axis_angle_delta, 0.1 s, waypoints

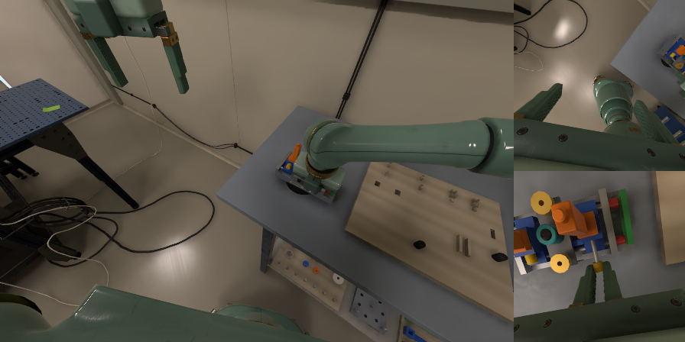R 471 -84 78, 19 -8 -98, -38 -92 1, 12. L 444 259 358, 0 0 -100, 0 -100 0, 110. Base. Camera 162 15 514, 61 12 -78, 19 -98 0

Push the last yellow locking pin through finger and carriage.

right position: 0.8 -0.4 0.1; rotation: 0.48 0.19 -0.86 0.2; gripper: 0.1
left position: -0.1 0.0 0.1
base: 0.0 0.0 0.0
